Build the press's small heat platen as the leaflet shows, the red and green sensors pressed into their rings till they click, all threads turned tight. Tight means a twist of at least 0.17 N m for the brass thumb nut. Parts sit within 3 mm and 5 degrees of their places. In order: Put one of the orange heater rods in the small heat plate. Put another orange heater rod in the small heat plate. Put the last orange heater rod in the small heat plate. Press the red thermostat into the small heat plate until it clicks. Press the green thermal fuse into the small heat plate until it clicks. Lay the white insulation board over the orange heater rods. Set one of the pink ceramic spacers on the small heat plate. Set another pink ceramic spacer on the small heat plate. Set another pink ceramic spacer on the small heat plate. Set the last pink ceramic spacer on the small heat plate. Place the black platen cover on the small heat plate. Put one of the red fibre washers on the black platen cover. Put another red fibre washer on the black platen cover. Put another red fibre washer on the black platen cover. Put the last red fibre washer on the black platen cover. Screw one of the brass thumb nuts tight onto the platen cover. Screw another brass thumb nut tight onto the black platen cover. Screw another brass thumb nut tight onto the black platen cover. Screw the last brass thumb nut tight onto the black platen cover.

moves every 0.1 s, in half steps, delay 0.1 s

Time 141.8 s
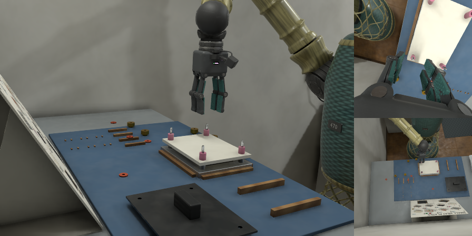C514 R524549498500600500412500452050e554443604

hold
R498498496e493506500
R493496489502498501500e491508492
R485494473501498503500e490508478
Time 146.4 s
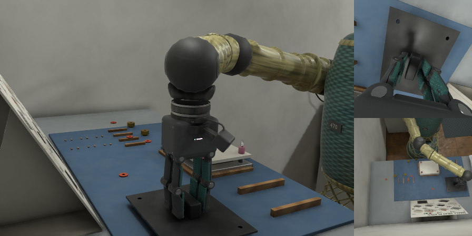C514 R509569396500600500412500452036e540516512

R500500500500500500464
hold
hold
hold
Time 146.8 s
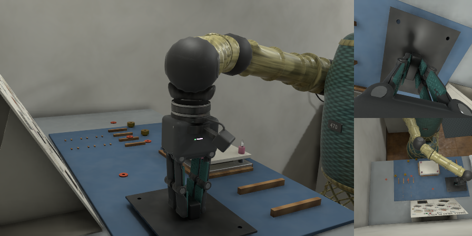C514 R509569396500600500412500452022e540516512

hold
hold
R501472503
R500444507
R501422526e491464525
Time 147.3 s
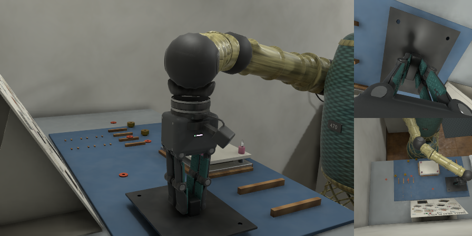C514 R508566396500600501412500452022e540515512

R503424548
R501446574
R504472594e444472606
R504490601e444486611
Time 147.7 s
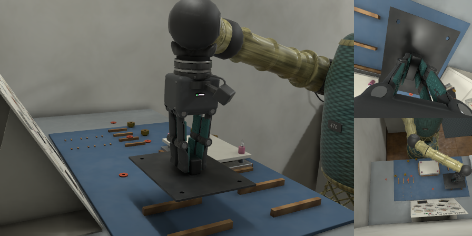C514 R509553409499600500412499452022e535506523

R503498603e451490610
R504498601e459490603
R506496602e465492606
R504496601e471492603
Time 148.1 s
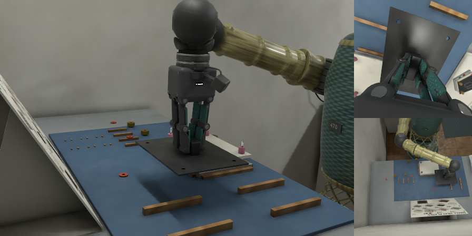C514 R510552431499600500412499452022e523503547

R504498601e476492602
R505498600e481496602
R505496593e486498593
R504496574501500498500
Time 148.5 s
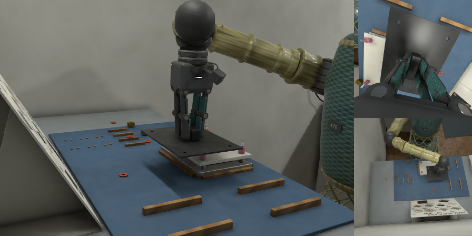C514 R510552452499600500412499452022e518501570

R503498550
R502500524
hold
hold
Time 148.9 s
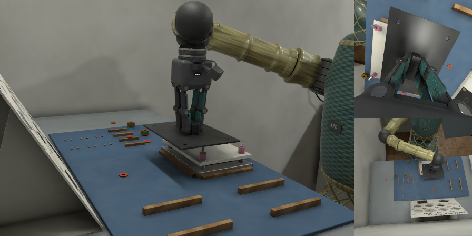C514 R511552461500600500412500452022e516501581

hold
R502496501
hold
hold
hold
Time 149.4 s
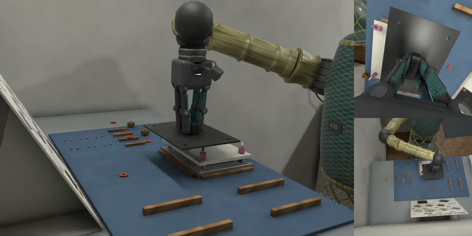C514 R511552461500600500412500452022e517501581

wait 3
R515500518
R530502536e497502537
R538500547e497504546
R537502549
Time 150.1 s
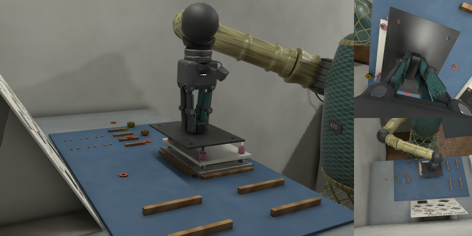C514 R514553465500600500412500452022e516501585

R529502537
R521502524
R512508511
R504512505
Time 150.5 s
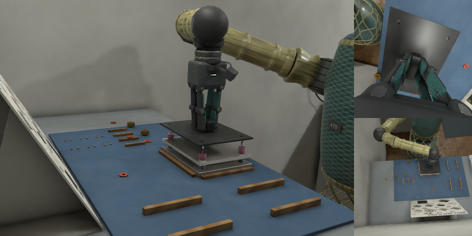C514 R520554473500600500412500452022e516500593

hold
hold
hold
R501504498
R501508498e497512498
